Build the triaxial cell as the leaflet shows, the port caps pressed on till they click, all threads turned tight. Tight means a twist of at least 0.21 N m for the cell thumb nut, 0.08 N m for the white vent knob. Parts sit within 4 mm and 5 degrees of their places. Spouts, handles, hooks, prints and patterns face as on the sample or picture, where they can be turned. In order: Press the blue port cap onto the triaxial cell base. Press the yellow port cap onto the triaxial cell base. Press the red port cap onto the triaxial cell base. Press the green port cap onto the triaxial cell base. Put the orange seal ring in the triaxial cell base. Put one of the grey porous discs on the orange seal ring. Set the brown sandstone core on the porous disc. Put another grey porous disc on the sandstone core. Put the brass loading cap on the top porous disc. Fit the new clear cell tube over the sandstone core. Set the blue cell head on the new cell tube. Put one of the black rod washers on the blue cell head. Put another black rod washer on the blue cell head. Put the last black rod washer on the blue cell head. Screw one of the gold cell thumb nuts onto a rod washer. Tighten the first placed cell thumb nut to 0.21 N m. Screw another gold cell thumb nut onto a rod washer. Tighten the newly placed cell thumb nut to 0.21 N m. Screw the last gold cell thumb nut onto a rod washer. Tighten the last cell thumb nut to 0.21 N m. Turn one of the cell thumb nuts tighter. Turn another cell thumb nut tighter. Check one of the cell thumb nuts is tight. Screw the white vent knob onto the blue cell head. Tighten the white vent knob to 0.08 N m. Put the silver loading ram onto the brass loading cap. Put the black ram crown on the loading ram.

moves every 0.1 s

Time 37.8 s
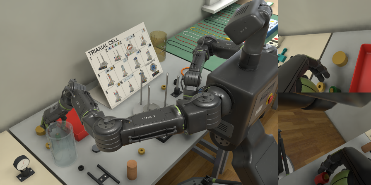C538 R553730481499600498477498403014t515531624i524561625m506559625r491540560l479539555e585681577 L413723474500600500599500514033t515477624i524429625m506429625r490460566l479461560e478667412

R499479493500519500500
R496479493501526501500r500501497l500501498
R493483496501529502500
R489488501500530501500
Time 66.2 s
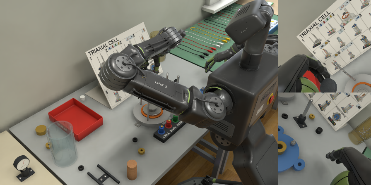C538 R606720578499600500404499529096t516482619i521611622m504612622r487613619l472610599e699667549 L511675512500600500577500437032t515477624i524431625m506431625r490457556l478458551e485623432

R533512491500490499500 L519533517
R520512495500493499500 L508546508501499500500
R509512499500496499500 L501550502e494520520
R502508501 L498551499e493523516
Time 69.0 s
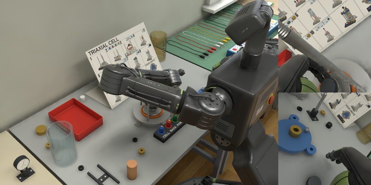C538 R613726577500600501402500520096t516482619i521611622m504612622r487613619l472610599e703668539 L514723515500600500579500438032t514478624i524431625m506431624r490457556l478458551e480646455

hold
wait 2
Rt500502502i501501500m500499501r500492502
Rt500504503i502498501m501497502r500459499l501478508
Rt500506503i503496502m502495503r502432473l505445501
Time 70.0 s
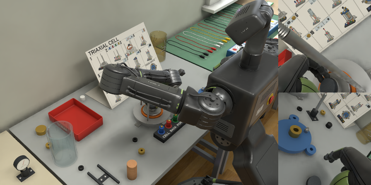C538 R613726577500600501402500520096t516488623i523604625m506607625r490540568l478538564e703667539 L514723515500600500579500438032t514478624i524431625m506431624r490457556l478458551e480646455

Rl501500498
Rt499502500i500499500m500498500r500500498l500501497 Lt502489498m500503500
Rt499517501i500488500m500487500r500500499 Lt501495499i500503499m500502500
R500500499t500517501 L499499499t500501500i500499500m500499500
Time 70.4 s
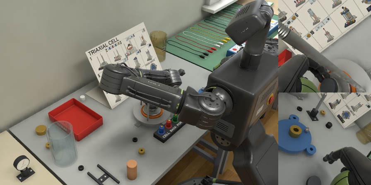C538 R613726577500600501402500520085t515497624i523595627m506599625r490540566l478539560e703667539 L514723515500600500579500438033t515478624i524431625m506431625r490457556l478458551e480646455

Rt500515501m500487500 L499498499t500502500i500498500m500498500
Rt500513500i500491499m500487500 Lt500504500i500496500m500495500
Rt500507500i500488500m500488500 L499493500t500508500i500490500m500490500r500502502l500501502
Rt500506500i500494500m500494500 L500485500t500507500m500492500r500501504l501503503
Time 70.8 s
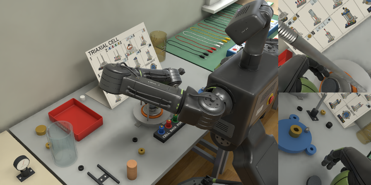C538 R613726577500600501402500520056t515511624i523583625m506584625r490540566l478539560e703667539 L514721515500600500579500438046t514484624i524423625m506423625r490458557l478459552e480645454

Ri500495500m500495500 L500473500t500504500i500494500r500502507l500502505
Rt500503500i500499500m500499500l501500499 L499461499l500501503
Rt500507500i500496500m500497500r500501498l501500498 L499452499r500501503l500500502e505468485
Rt500501500i500499500m500499500r500500499l500500499 L500448499t501500500r500500502l501500502e507466484
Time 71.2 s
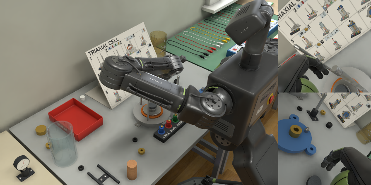C538 R613726577500600501402500520049t515516624i523580625m506581625r490540565l479539559e703667539 L514703515500600500579500438051t514486624i524420625m506420625r490459563l478461556e481635449

Rt500505500i500496500m500496500r500500499l500500499 L500447499r500500502e508470483
Rt500497500i501500500m500499500r500500501l500500501 L499447499r500500502e509474483
L497448496500501500500r500500502l500500502e508478479
L495451490500502500500e506483473
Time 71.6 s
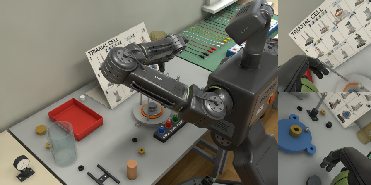C538 R613726577500600501402500520049t515515624i524579625m506579625r490540566l479539559e703667539 L514680514500600501578500437051t515486624i524420625m506420625r490459565l479461558e485623441

R499499499i500501500 L490466479500505500500e500496463
L485487467499507500500e494510452
L480506462499508500500e492523446
L475517463500509500500e495533443
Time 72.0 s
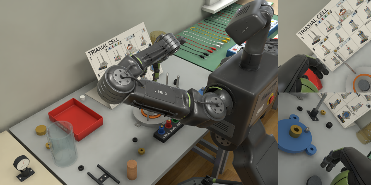C538 R613726577500600501402500520050t515514624i524580625m506579625r490540566l479540560e703667539 L508677500500600500570500429051t515486624i524420625m506420625r490459566l478461559e484627421

L472521465500509500500
L468521465500508500500
L468520462500508500500
L471520459499508500500
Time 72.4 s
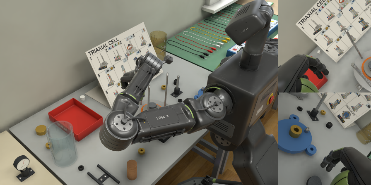C538 R613726577500600501402500520050t515514624i524580625m506579625r490540566l479540560e703667539 L495686484501600501561500421051t515486624i524420625m506420625r490459566l478461559e487645394

L475519456499507500500
L479517454500507500500
L485517452500507500500
L491517451499507500500e551538459
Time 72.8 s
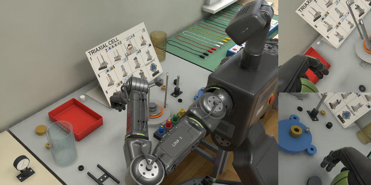C538 R613726577500600501402500520050t515514624i524580625m506579625r490540566l479540560e703667539 L487694463501600501552501415051t515486624i524420625m506420625r490459566l478461559e504663371

L497517451499507500500e554538467
L502518451499507500500e558536473
L507520451499508500500e562532479
L511521454499509500500e561527486
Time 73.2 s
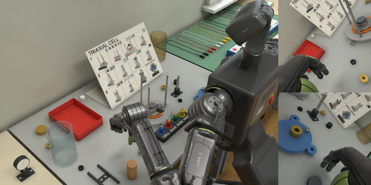C538 R613726577500600501402500520050t515514624i524580625m506579625r490540566l479540560e703667539 L490703442500600502542501409051t515486624i524420625m506420625r490459566l478461559e530679359

L513522459500509499500e557522492
L513522464499508499500e550518497
L508520474499506500500
L501517486499504500500
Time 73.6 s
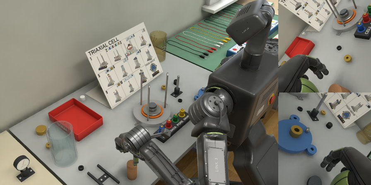C538 R613726577500600501402500520050t515514624i524580625m506579625r490540566l479540560e703667539 L495712428500600502533502406051t515486624i524420625m506420625r490459566l478461559e552687358

L498512494
hold
hold
L500499501
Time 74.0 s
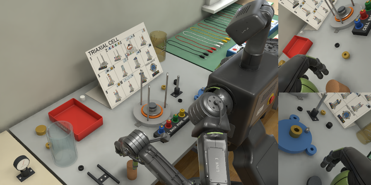C538 R613726577500600501402500520050t515514624i524580625m506579625r490540566l479540560e703667539 L494714427500600501532501405051t515486624i524420625m506420625r490459566l478461559e553687358

hold
hold
R499500502 L499500502
hold
hold
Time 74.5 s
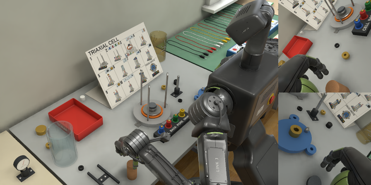C538 R613726577500600501402500520050t515514624i524580625m506579625r490540566l479540560e703667540 L494714427501600501532501405051t515486624i524420625m506420625r490459566l478461559e553687358

hold
R500500500 L500505501
L500511501501500500500
L500517501
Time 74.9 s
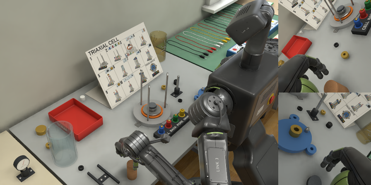C538 R613726577500600501402500520050t515514624i524580625m506579625r490540566l479540560e703667539 L494717427500600502532502405051t515486624i524420625m506420625r490459566l478461559e554687358

L500521501e509493497
L500518501e505488496
L499511501e504492496
L499505500e502496499
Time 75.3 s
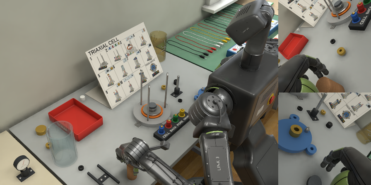C538 R613726577500600501402500520050t515514624i524580625m506579625r490540566l479540560e703667539 L495724428500600502532502405051t515486624i524420625m506420625r490459566l478461559e556684357

Le503498499
hold
hold
Lt500495500i500505500m500504500
hold
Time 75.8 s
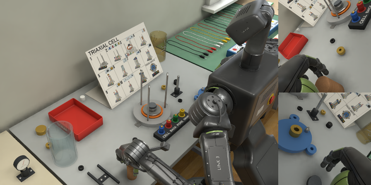C538 R613726577500600501402500520050t515514624i524580625m506579625r490540566l479540560e703667539 L495725427500600502532502405050t515486624i524421625m506421625r490459566l478461559e556683356

Lt500495500i500505500m500504501
Lt500496500i500505500m500504501
Lt500496500i500505500m500504500
Lt500496500i500505500m500505500
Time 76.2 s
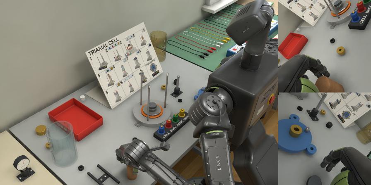C538 R613726577500600501402500520050t515514624i524580625m506579625r490540566l479540560e703667539 L495725427500600502532502405038t515480624i524428625m506427626r490459566l478461559e556683356

Lt500496500i500505500m500505500
Lt500496500i500505500m500502500
Lt500498499i499501499
Lt500492498i499503499m500503498r500500499l501500499
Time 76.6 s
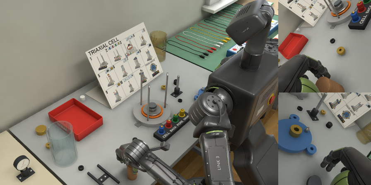C538 R613726577500600501402500520050t515514624i524580625m506579625r490540566l479540560e703667539 L495724427500600502532502405034t515478625i524431626m506429626r490459566l478461559e556683356

L499500501t501487497i499505499m500506498r500500497l501500497
Lt501488498
Li499506499r500500497
Lr500500497l501499498
